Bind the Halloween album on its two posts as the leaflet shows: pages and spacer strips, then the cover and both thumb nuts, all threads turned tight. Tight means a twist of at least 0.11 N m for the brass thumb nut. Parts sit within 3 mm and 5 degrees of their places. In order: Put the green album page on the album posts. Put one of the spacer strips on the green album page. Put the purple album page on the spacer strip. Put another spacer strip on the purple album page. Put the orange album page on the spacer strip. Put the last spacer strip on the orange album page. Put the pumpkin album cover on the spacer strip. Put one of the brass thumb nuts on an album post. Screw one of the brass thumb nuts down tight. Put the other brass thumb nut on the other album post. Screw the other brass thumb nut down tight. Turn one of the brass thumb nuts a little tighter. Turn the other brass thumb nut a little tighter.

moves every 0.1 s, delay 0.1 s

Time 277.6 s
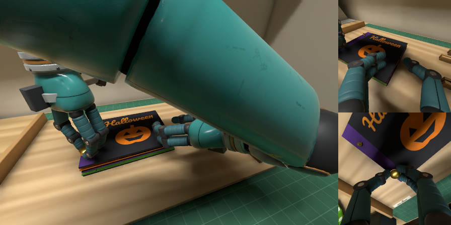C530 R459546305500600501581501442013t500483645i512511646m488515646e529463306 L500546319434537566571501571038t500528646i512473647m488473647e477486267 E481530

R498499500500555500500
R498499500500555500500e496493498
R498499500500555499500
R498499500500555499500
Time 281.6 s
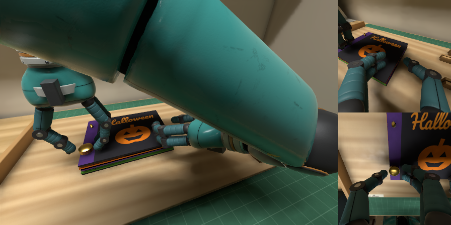C530 R459544304499600500583500556031t500476645i512524646m488524647e530464306 L500546320434536566571501571038t500528646i512473647m488473647e477486267 E481530

R500501500500446501500 Lm500502500
R500500500500445501500
R500500501500445501500
R499500501499445501500
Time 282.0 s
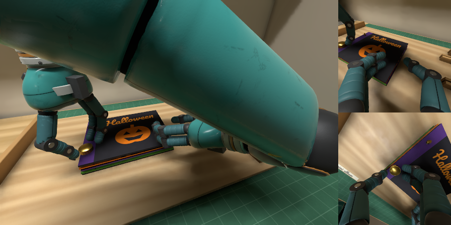C530 R459544304500600500515500599031t500476645i512524646m488524647e530466306 L500546319434536566571501571038t500528646i512473647m488473647e477486268 E481530

R500500501499445501500
R500501500500445501500e499499499
R500501500500445501500
R500501500500445500500
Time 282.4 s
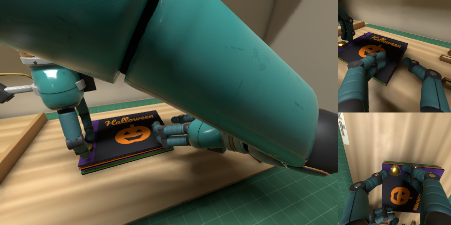C530 R459544305500600500437500577031t500476645i512524646m488524647e530466306 L500546319434536566571501571038t500528646i512473647m488473647e477486267 E481530

R500504500500444500500
R500503500500449501500
R500501501500469501500
R500500501500488500500
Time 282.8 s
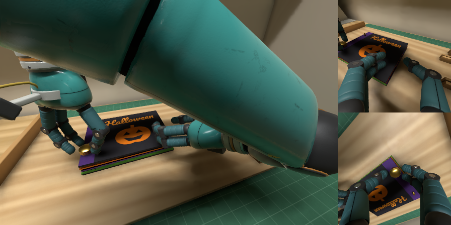C530 R459545304500600500401500511031t500476645i512524646m488524647e530468306 L500547319434536566571501571037t500528646i512473647m488473647e477486267 E481530

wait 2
Lm500501499
hold
Rt500504500i500496500m500495500
R500501501t500505500
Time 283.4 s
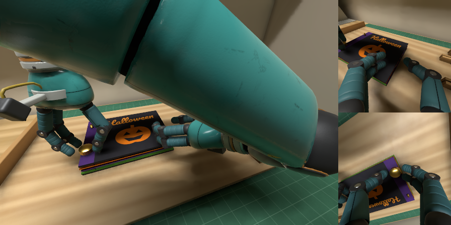C530 R459545304501600500400501507031t500476645i512524646m488523647e530468306 L500547320434536566571501571038t500528646i512473647m488473646e477486267 E481530

R500502500t500505500i500496500m500495500
R500502500t500505500i500496500m500494500 Lm500501500
R499502500t500505500i500496500m500495500
Rt500499500i500496500m500494500
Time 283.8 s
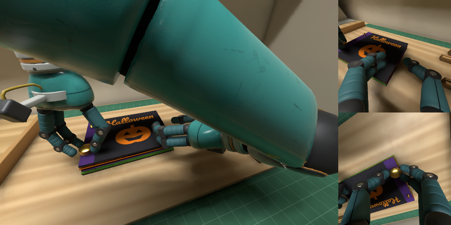C530 R459546304501600501400501507020t500481646i512519646m488517647e530468306 L500547320434536566571501571038t500528646i512473647m488473646e477486267 E481530

Ri500496500m500500499 Lm500502501
Rt500500499i500496500m500500499
R501501501499504500500i500496500
R501500501500523500500i500496500
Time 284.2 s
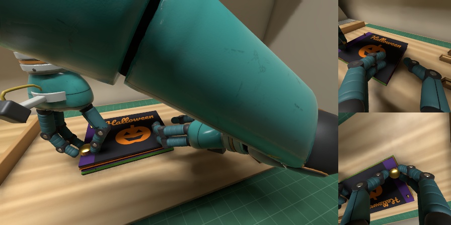C530 R459546304501600500400501509019t500480646i512514647m488517647e530468306 L500547319434536566571501571037t500528646i512473647m488473647e477486267 E481530

R500500501500543499500t500505499i500497499m500496499
R500500501500552499500t500513495i500492496m500489496 Lm500501500
R501500501500554499500t500520492i500486494m500483494
R501500501501554499500t500523489i500483492m500480492
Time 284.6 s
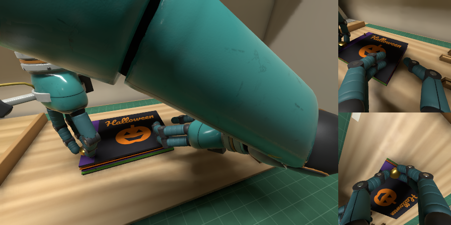C530 R459546304500600499432501573015t500483645i512513646m488516646e530468306 L500547319434536566571501571037t500528646i512473647m488474647e477486267 E481530

R501500501501554499500t500524488i500481491m500478491e500495500
R501500501500554499500
R501500501500555499500 Lm500500501
R501500501500554499500m500479490
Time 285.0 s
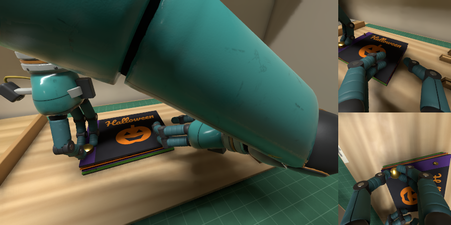C530 R459546304500600500507500600013t500484644i512512646m488516646e530467306 L500547319434537566571501571037t500528646i512473647m488474647e477486267 E481530

R502500501500554499500
R502500500501554499500 Lm500499500
R501500500501555499500
R501500500500554499500
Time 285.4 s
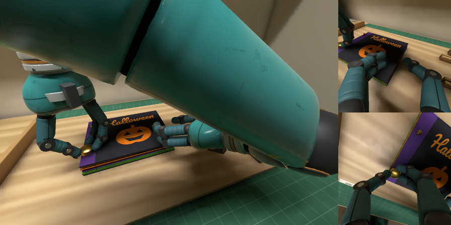C530 R459546305500600500579500562013t500483644i512512646m488516646e530466306 L500547319434537566571501571037t500528646i512473647m488474646e477486267 E481530

R501500499500553499500e499494500
R501500499500554499500
R500500499500554499500
R500500499500554499500
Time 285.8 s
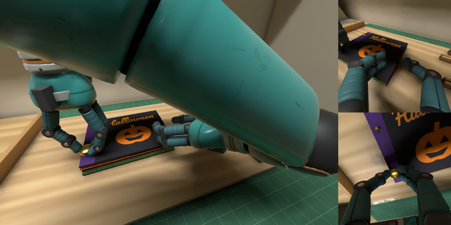C530 R459546305500600500599500485013t500483644i512512646m488516646e529465306 L500547319434537566571501571037t500528646i512473647m488474646e477486267 E481530

R499500498500555499500
R499499498500555500500 Lm500499501
R499499498500550500500
R498500499500531500500 Lm500499501
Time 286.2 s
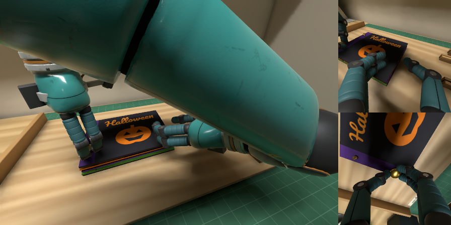C530 R459546305500600501558501418013t500483644i512512646m488516646e529463306 L500547319434536566571501571037t500528646i512473647m488473646e477486267 E481530

R498500499500511500500
hold
Lm500498501
R497499499500502500500
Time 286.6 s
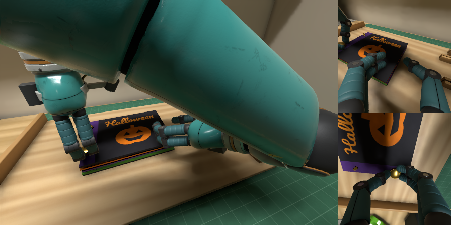C530 R459546305500600501549501413013t500484644i512512646m488516646e529463306 L500547319434536566571500571037t500528646i512473647m488473647e477486267 E481530

R497499499500517500500
R498499499500533500500
R498499499500540500500
R497500499500539500500
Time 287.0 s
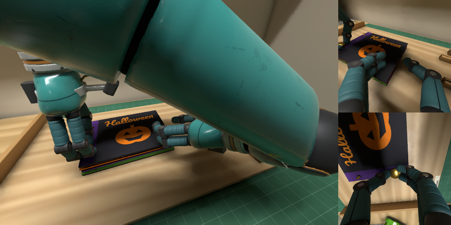C530 R459546305500600501510501400013t500484644i512512646m488516646e529463306 L500547319434536566571501571038t500528646i512473647m488473647e477486267 E481530

R497500499500525500500
hold
Lm500499500
hold
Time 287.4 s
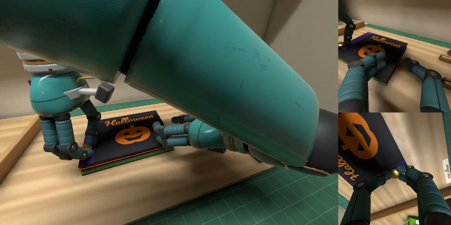C530 R459546305500600501487501401013t500483644i512512646m488515646e528462305 L500547319434536566571501571038t500528646i512473647m488473647e477486267 E481530

R498499500500503500500
R498499500500518500500e497495499
R498500500500533500500
R498499500500540500500
